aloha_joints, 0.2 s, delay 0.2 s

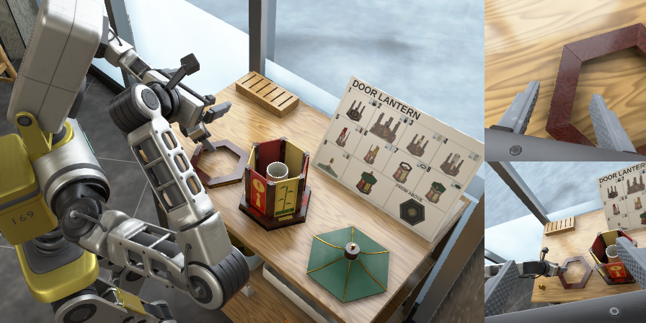R joints 113 61 -39 125 -76 91 58, 322 -167 547, 73 49 -48, 43 -87 -24, 110. L joints 85 46 -112 109 -127 54 65, 479 168 38, 41 -10 -91, -24 -97 0, 57. Torso joints 417. Base. Camera 40 -832 1133, 33 59 -74, 87 -50 -1
[1.485, 0.796, -1.960, 1.896, -2.214, 0.934, 1.126, 0.52, 1.978, 1.059, -0.686, 2.182, -1.325, 1.583, 1.021, 1.00, 0.417, 0.000, 0.000, 0.000]

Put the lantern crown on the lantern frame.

[1.436, 0.760, -1.960, 1.824, -2.242, 0.897, 1.125, 0.52, 1.978, 1.059, -0.686, 2.182, -1.325, 1.583, 1.021, 1.00, 0.417, 0.000, 0.000, 0.000]
